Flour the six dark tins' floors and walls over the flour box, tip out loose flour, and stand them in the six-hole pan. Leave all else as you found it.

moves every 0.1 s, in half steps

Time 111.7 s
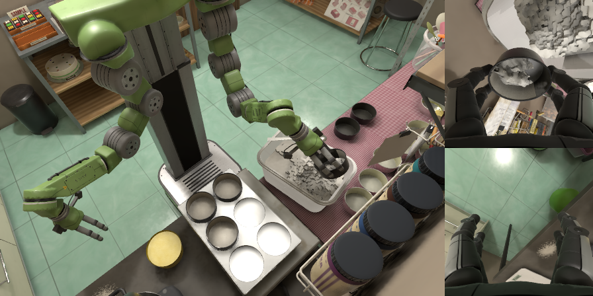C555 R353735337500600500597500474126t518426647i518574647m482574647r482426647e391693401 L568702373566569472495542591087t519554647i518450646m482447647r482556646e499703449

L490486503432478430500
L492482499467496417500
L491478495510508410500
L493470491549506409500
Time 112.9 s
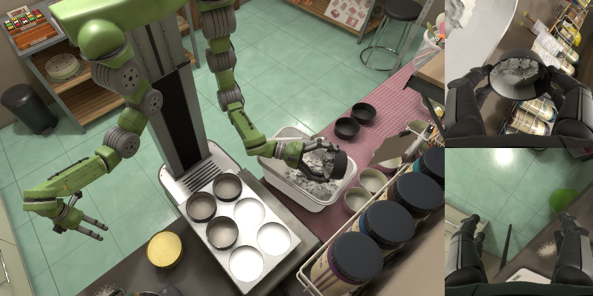C555 R353735338500600500597500474126t518426647i518574647m482574647r482426647e391693401 L568702372594503465521417551087t519554647i518450646m482447647r482556646e488714467

L501532503616514488500
L501518503614522485500
L499506502615526483500
L498500499615528483500
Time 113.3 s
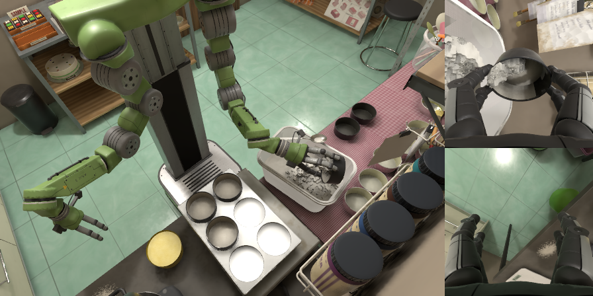C555 R353735338500600500597500474126t518426647i518574647m482574647r482426647e391693401 L568708372589526464509410458087t519553647i518450646m482447647r482556646e488711466

L498500499614530481500
L499500497613530478500
L498500499613530478500
L498498499614530476500
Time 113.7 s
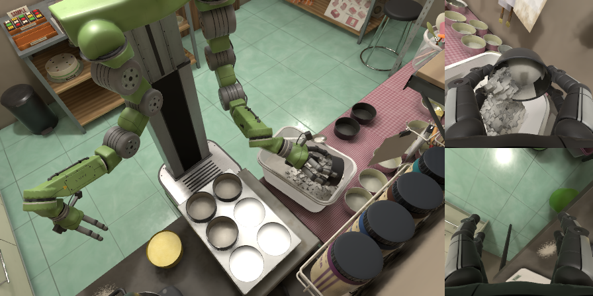C555 R353735337500600500597500474126t518426647i518574647m482574647r482426647e391693401 L568708371588540473483472406087t519554647i518450646m482447647r482556646e490705460

L497498497612530474500
L497498497610530473500
L496496499610532473500
L496492499609532470500
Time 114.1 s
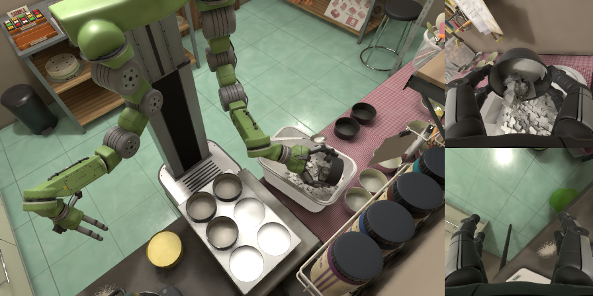C555 R353735337500600500597500474126t518426647i518574647m482574647r482426647e391693401 L567708370591538485465553423087t519554647i518450646m482447647r482556646e491700453

L497488501609530466500
L497488501610530464500
L497494501608528463500
L497492501609528460500
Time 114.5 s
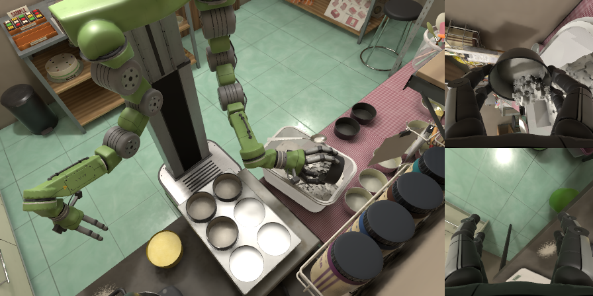C555 R353735338500600500597500474126t518426647i518574647m482574647r482426647e391693401 L567706370597522490478597495087t519554647i518450646m482447647r482556646e490697452

L499486504608526457500
L498468506603524453500
L499450508598522449500
L501456509566514465500
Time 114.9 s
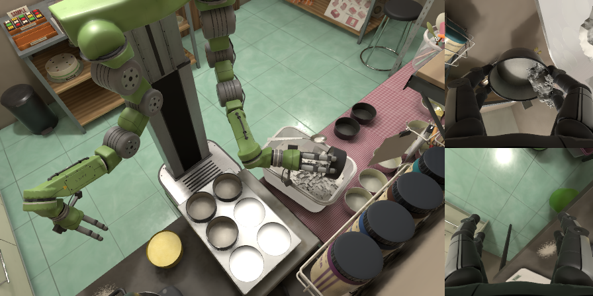C555 R353735338500600500597500474126t518426647i518574647m482574647r482426647e391693401 L566698370598498480514576564087t519554647i518450646m482447647r482556646e488698457

L502476511527504491500
L506502513476492525500
L509526516432480551500
Re500502500 L508526514406472557500e509472476
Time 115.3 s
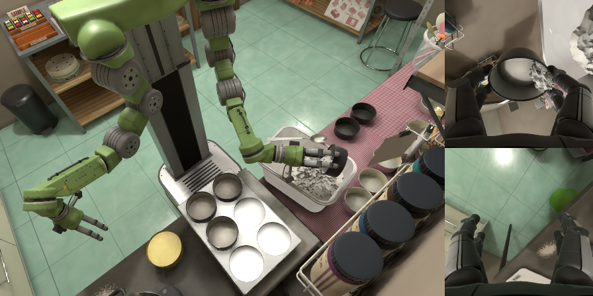C555 R353735338500600500597500474126t518426647i518574647m482574647r482426647e391693401 L568700373598516486491590542087t519554647i518450646m482447647r482556646e489696457

L506518513398468549500
L504508512395468542500
L503504514392466537500
L503498514391466534500
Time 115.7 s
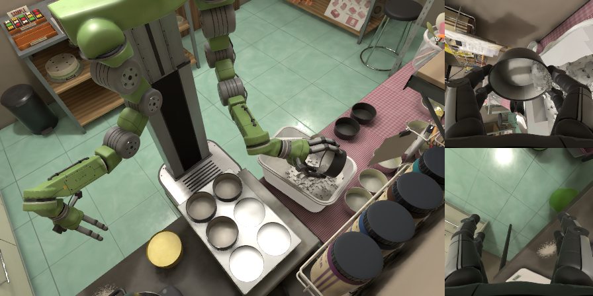C555 R353735338500600500597500474126t518426647i518574647m482574647r482426647e391693401 L568703375592536489462585462087t519554647i518450646m482447647r482556646e490694455

L505492515392466532500
L505478515393468528500
L503460514394472522500
L498446510398486494500
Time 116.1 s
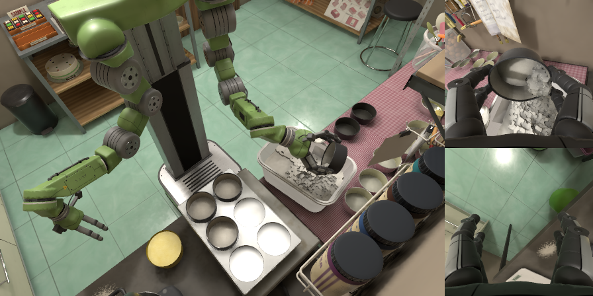C555 R353735338500600500597500474126t518426647i518574647m482574647r482426647e391693401 L569697377589539476466523409087t519554647i518450646m482447647r482556646e491697460

L497436507405496462500
L496438505416506445500
L495442502426514440500
L494448498433520445500
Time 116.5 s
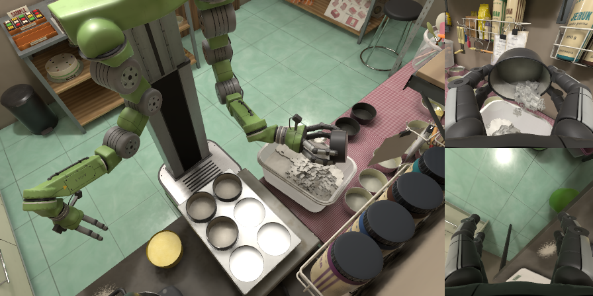C555 R352735338500600500597500474126t518426647i518574647m482574647r482426647e391693401 L569683378592486463460479410087t519554647i518450646m482447647r482556646e487708471

L495448496432528460500
L496452499435534474500
L499462502452530486500
L499474502468520494500
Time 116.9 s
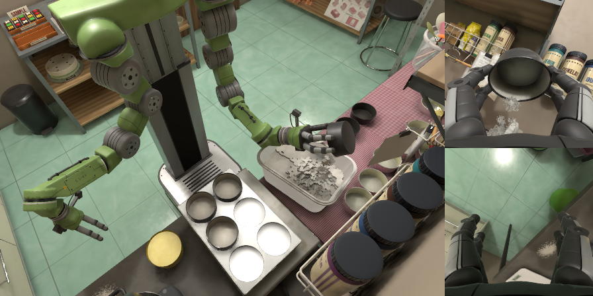C555 R353735338500600500597500474126t518426647i518574647m482574647r482426647e391693401 L568672377579456457439454435087t519554647i518450646m482447647r482556646e487713473

L499486502484510498500
hold
hold
hold
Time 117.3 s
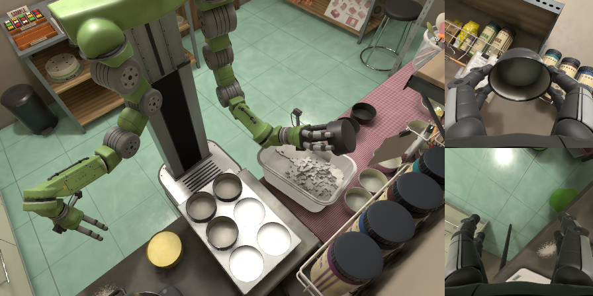C555 R353735338500600500597500474126t518426647i518574647m482574647r482426647e391693401 L568672377577454457437452439087t519554647i518450646m482447647r482556646e488714473

hold
L501498503
L502498505
hold
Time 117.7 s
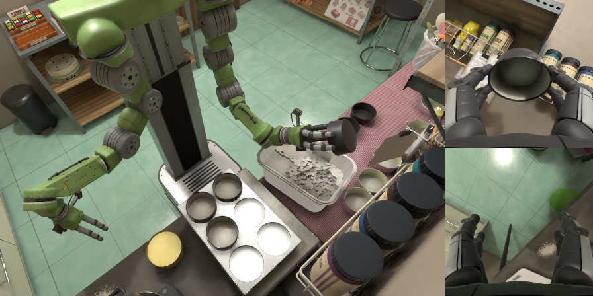C555 R353735338500600500597500474126t518426647i518574647m482574647r482426647e391693401 L568672377577454457437452439087t519554647i518450646m482447647r482556646e488714473

hold
hold
L488498498503502510500
L472496489507506522500
L448496478513510539500
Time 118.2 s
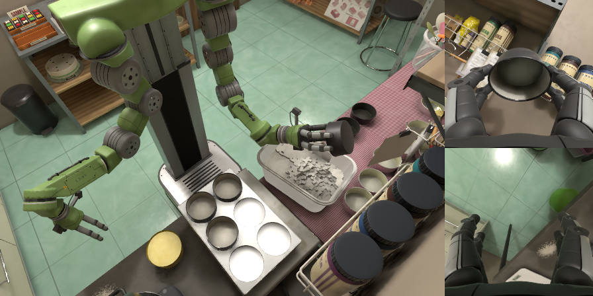C555 R353735337500600500597500474126t518426647i518574647m482574647r482426647e391693401 L566672376579458456439450438087t519554647i518450646m482447647r482556646e487713474

L428496469520512555500
L411500458528516568500
L397508449535520577500
L393516445540522581500
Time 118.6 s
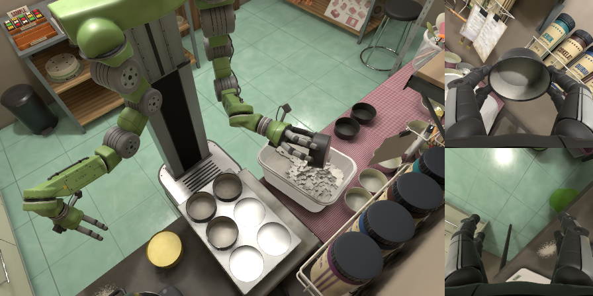C555 R352735338500600500597500474126t518426647i518574647m482574647r482426647e391693401 L547674367582510443461437433087t519553647i518450646m482447647r482556646e485703470

L393522443544524583500
L398530447546522581500
L404538449550520578500
L411550452553518575500
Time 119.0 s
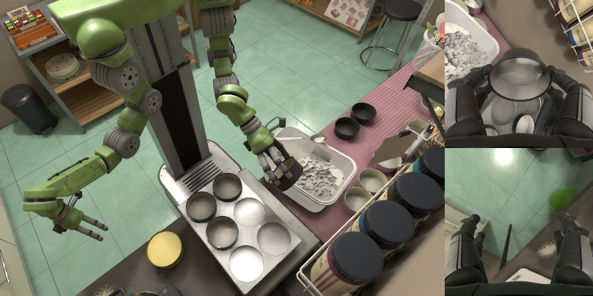C555 R353735337500600500597500474126t518426647i518574647m482574647r482426647e391693401 L524682354549569447484447417087t519553647i518450646m482447647r482556646e486685449

L421564455556518574500
L436578461559516571500
L452588467559516565500
L469586475550512555500
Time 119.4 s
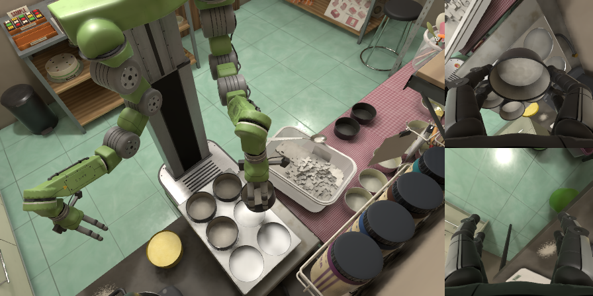C555 R353735338500600500597500474126t518426647i518574647m482574647r482426647e391693401 L506699346500598481491481402087t519554647i518450646m482447647r482556646e493667428

L482576485540508543500
L493556495524506526500
L501534503512502513500
L505516504505500504500
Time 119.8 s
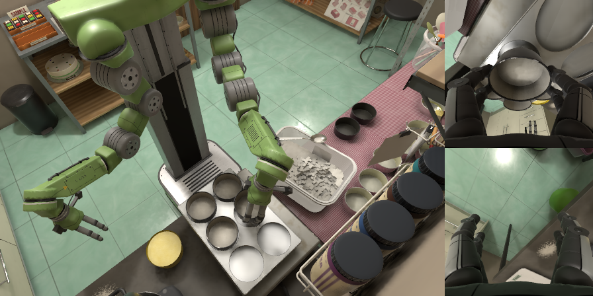C555 R353735337500600500597500474126t518426647i518574647m482574647r482426647e391693401 L502712344477597503488500401087t519554647i518450646m482447647r482556646e498660417

hold
hold
hold
L503500503
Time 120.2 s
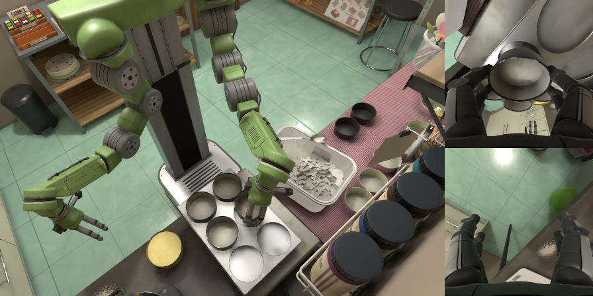C555 R353735338500600500597500474126t518426647i518574647m482574647r482426647e391693401 L503712344477597504488501401087t519554647i518450646m482447647r482556646e499660417

hold
L500506504
L496514505
L494524504
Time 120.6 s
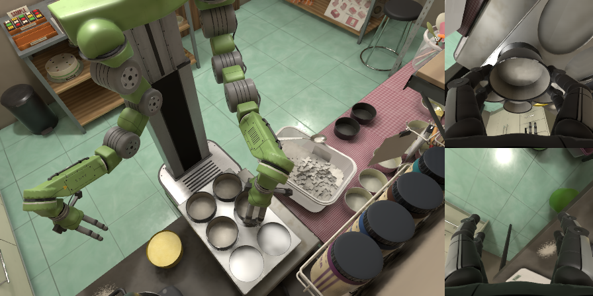C555 R353735338500600500597500474126t518426647i518574647m482574647r482426647e391693401 L502715344477597504488501401087t519554647i518450646m482447647r482556646e499662417

L496530505
L499532504
L499532504
L499526504
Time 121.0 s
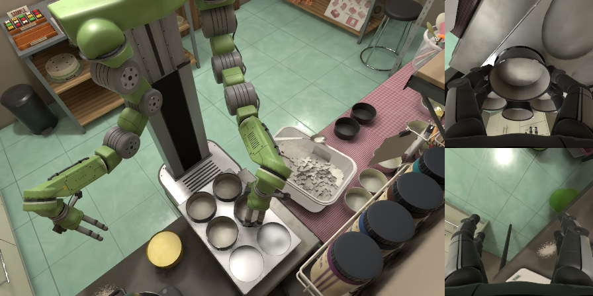C555 R353735338500600500597500474126t518426647i518574647m482574647r482426647e391693401 L502722344477597504488501401087t519554647i518450646m482447647r482556646e498666417

L500520504
L501512503
L501508503
L501504503
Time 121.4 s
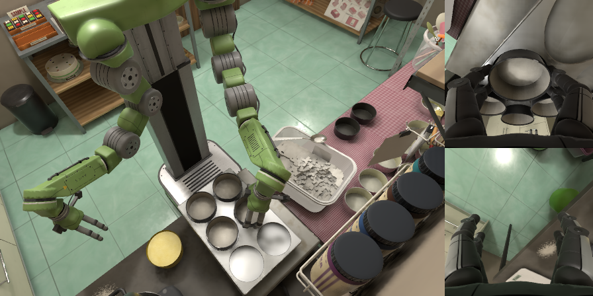C555 R353735338500600500597500474126t518426647i518574647m482574647r482426647e391693401 L502725344477597504488501401087t519553647i518450646m482447647r482556646e498668417

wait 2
L499502504t500491501i500515500m500515500r500483501
Lt500499500i500500501m500500501r500500501
Lt500501500i500499500m500499500r500501500
L500500504t500502500i500499500m500499500r500501500
Lt500502500i500498500m500499500r500501500
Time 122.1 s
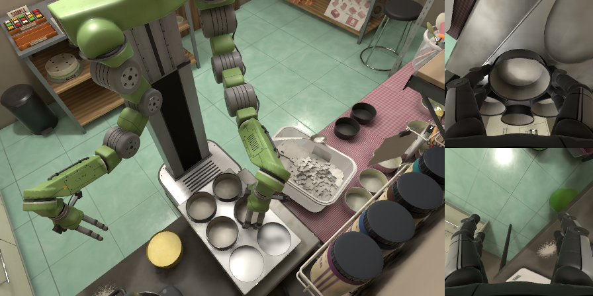C555 R353735338500600500597500474126t518426647i518574647m482574647r482426647e391693401 L502725344478597504488501401092t519555647i518448646m482445647r482558646e498668417

L501498503t500503500i500498500m500498500r500502500
L499496502t500508500i500488500m500492500r500507500
L499494502t499508500
L499486504t499504500i500492500m500495500r500503500
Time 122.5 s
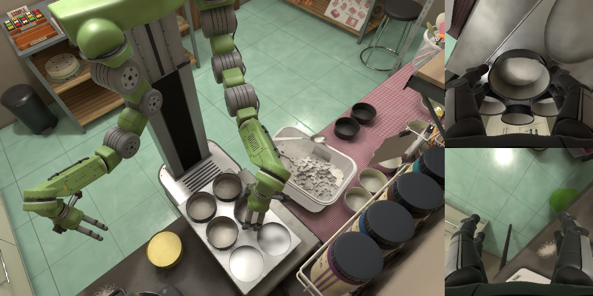C555 R353735338500600500597500474126t518426647i518574647m482574647r482426647e391693401 L502724344477597504488501401108t519563647i518439647m482439647r482564646e498668417

L500478504i500498500r500499501
L500460504t500499500
L504442506500498500500t500501500i500499500m500498500r500500501
L515434516500496500500t500503500i500497500m500496500r500503500
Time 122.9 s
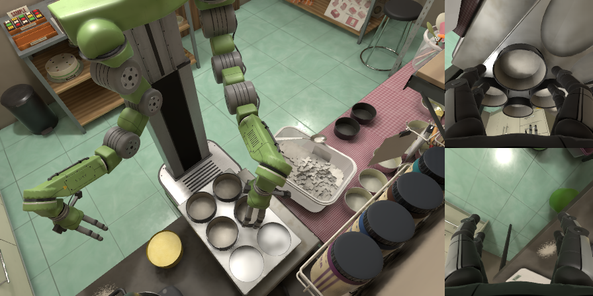C555 R353735338500600500597500474126t518426647i518574647m482574647r482426647e391693401 L502716345478597503488501401111t518563647i518437647m482437647r482564647e498664418

L529438530500492500500t500503500
L548454548501484503500
L567472566501478503500
L585486581501476503500
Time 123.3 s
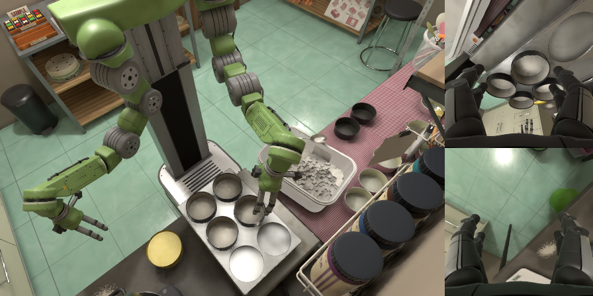C555 R352735337500600500597500474126t518426647i518574647m482574647r482426647e391693401 L510707352477597501497500400117t518566647i518434647m482433647r482566647e502662425

L594494591501472503500
L595500593501470503500
L597502594501470503500
L598502592501472503500
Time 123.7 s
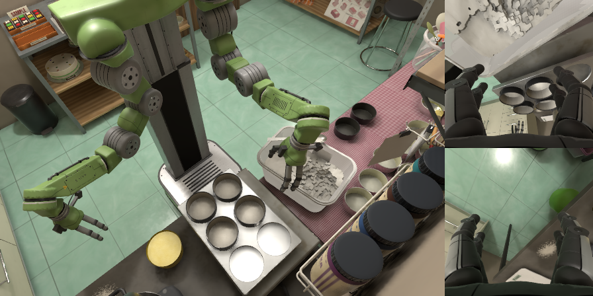C555 R353735338500600500597500474126t518426647i518574647m482574647r482426647e391693401 L532706372475597495520500402117t518566647i518434647m482433647r482566647e509665440

L598502592502472501500
L596504591502470501500
L595506593499470502500
L597510594499470502500
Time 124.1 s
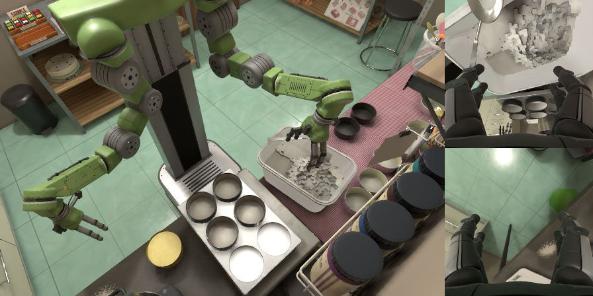C555 R353735338500600500597500474126t518426647i518574647m482574647r482426647e391693401 L550706388476596490539500408117t518566647i518434647m482433647r482566647e516666451

L596516591502472501500
L594520591500472500500
L592526590500470500500
L591530587499470502500e541514534
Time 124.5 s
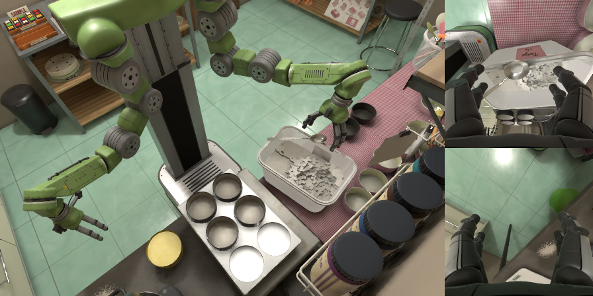C555 R353735338500600500597500474126t518426647i518574647m482574647r482426647e391693401 L573711410477596483560500420117t518566647i518434647m482433647r482566647e524669460

L591534587500472500500e543512533
L589538587500472500500
L587542586498470499500
L588542584498470499500
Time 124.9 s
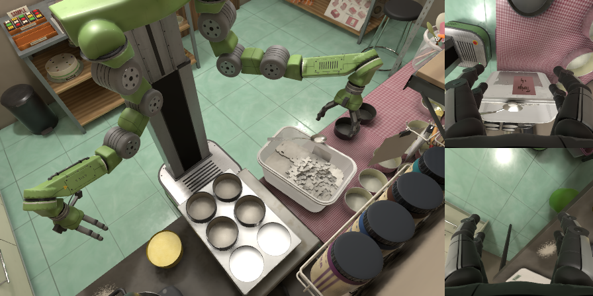C555 R353735338500600500597500474126t518426647i518574647m482574647r482426647e391694401 L593719428480595478576501435117t518566647i518434647m482433647r482566647e534672467

L586544584498472499500
L579542574499474497500
L565536561499478497500
L545526545501484498500
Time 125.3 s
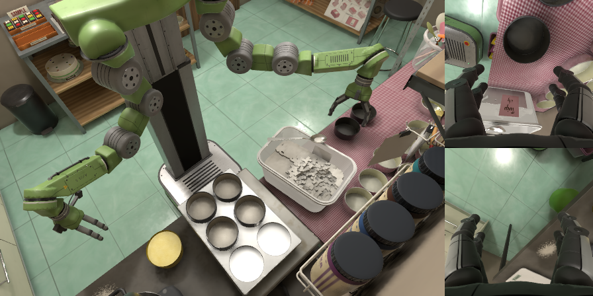C555 R353735338500600500597500474126t518426647i518574647m482574647r482426647e391694401 L610728443484595473587501450117t518566647i518434647m482433647r482566647e544674474

L528516528501488498500
L512506513
hold
hold
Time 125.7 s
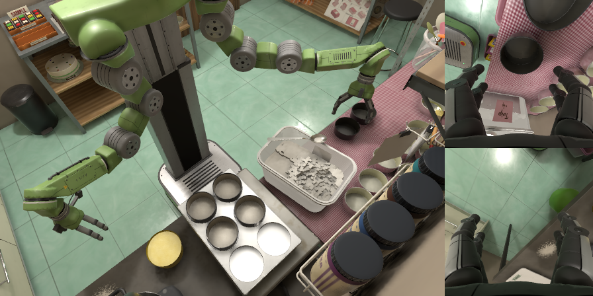C555 R353735338500600500597500474126t518426647i518574647m482574647r482426647e391694401 L614731447486595473589500455117t518566647i518434647m482433647r482566647e547674476

hold
hold
hold
L499498497
hold
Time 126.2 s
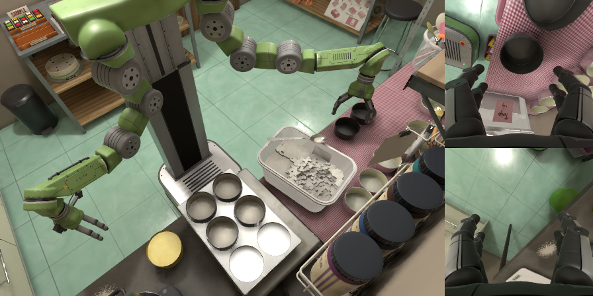C555 R353735338500600500597500474126t518426647i518574647m482574647r482426647e391694401 L614731447486595473589500455117t518566647i518434647m482433647r482566647e547674476

hold
hold
L499508502
L501518503
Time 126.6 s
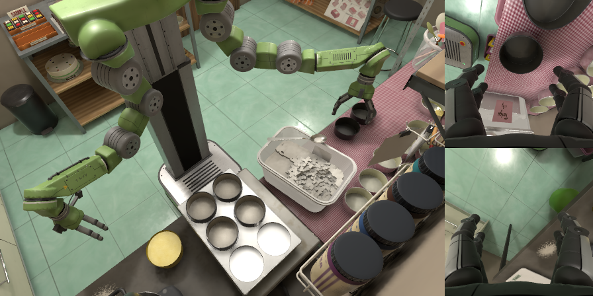C555 R353735338500600500597500474126t518426647i518574647m482574647r482426647e391694401 L614731447486595473589500455117t518566647i518434647m482433647r482566647e547674476

L504534501
L506546502
L504552501
L501552503
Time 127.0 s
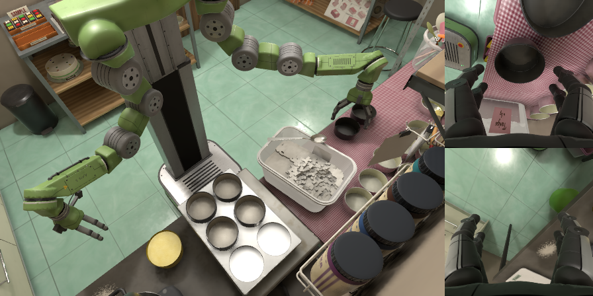C555 R353735338500600500597500474126t518426647i518574647m482574647r482426647e391694401 L615741447485595473589501454117t518566647i518434647m482433647r482566647e548677476

L499544502
L499536502t500496500i500503500m500502500r500498500
L499522502t500490500i500509500m500508500r500492500
L497512501t500488500i500512500m500511500r500489500
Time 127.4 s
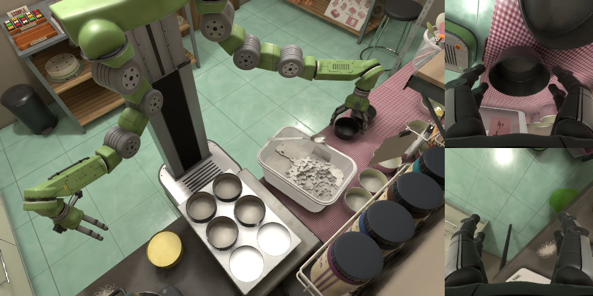C555 R353735338500600500597500474126t518426647i518574647m482574647r482426647e391694401 L615749447486595473589500455109t518562647i518437647m482436647r482564647e549679476

L497506501t500491500i500512500m500511500r500489500
Lt500495500i500511500m500511500r500489500
Lt500497500i500505500m500499500r500502500
Lt500504501i500505501m500505501r500495501
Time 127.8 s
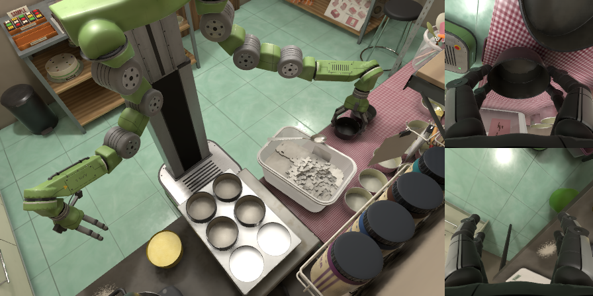C555 R353735338500600500597500474126t518426647i518574647m482574647r482426647e391694401 L615750447486595473589500455091t518554647i518447646m482443647r482557647e549679476

Lt500497501i500514500m500515501r500483501
Lt500489501i500523499m500526500r500472500
L500496500t500487500i500526498m500526499r500471499
L498488499t500488501
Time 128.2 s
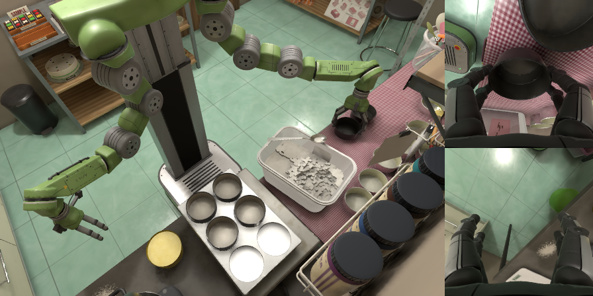C555 R353735338500600500597500474126t518426647i518574647m482574647r482426647e391694401 L615750447486595473589500455088t518554647i518450647m482447647r482557647e549679476

L498478499498502499500
L496456499497508497500r500472500
L494432498495516492500
L487410489493528485500
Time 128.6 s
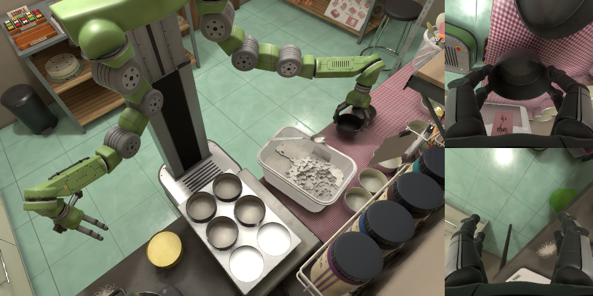C555 R353735338500600500597500474126t518426647i518574647m482574647r482426647e391694401 L615741446487595471586496449088t518554648i518450647m482447647r482557647e547678476

L482394480491538479500
L472384466491548473500
L462386454490554469500
L450396439493556467500
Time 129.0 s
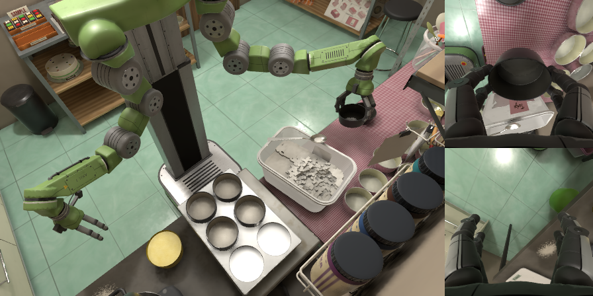C555 R353735338500600500597500474126t518426647i518574647m482574647r482426647e391694401 L610718440496595468563477425088t518554648i518450647m482447647r482557647e538676474

Re500502500 L444408428496556466500e447480476
L435424416499554463500e440490471
L430440408500554460500e438506471
L424460401503552458500e435520467
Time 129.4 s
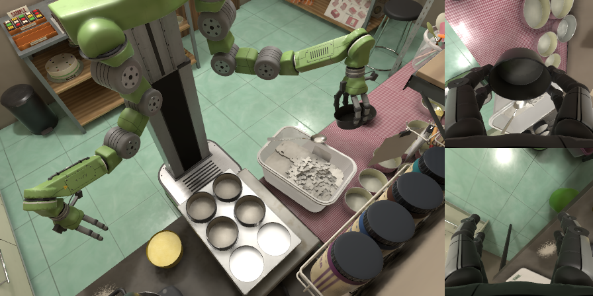C555 R353735338500600500597500474126t518426647i518574647m482574647r482426647e391694401 L597701422510593466520464409088t518554648i518450647m482447647r482557647e525675469

Re500496500 L423474398505548457500e432526470
L422490396508546456500e431530474
L422502396509544454500
L419516397511542453500
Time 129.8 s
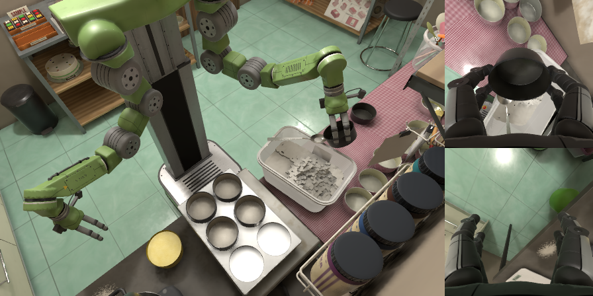C555 R353735338500600500597500474126t518426647i518574647m482574647r482426647e391694401 L581699400529589465476471407088t518554648i518450647m482447647r482557647e510681463

L420520400513540454500
L429524409514534456500
L441522423512528462500
L458518446508518473500
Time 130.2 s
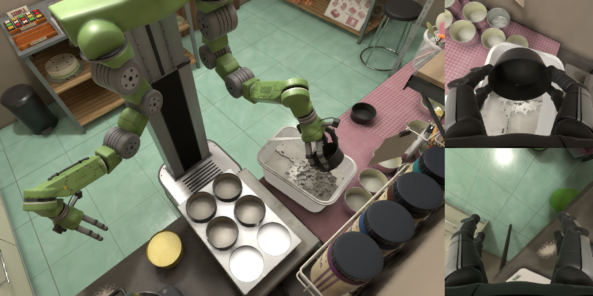C555 R352735338500600500597500474126t518426647i518574647m482574647r482426647e391694401 L566703380548580464447494415088t518554648i518450647m482447647r482557647e499688460

L473510469504512482500
L488504487501506492500
L496502499499502497500
hold
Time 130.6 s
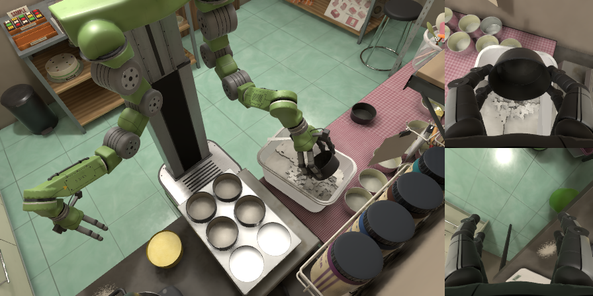C555 R353735338500600500597500474126t518426647i518574647m482574647r482426647e391694401 L563705375552577463443500418088t518554648i518450647m482447647r482557647e496689459

hold
L501498503
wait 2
L502498505
hold
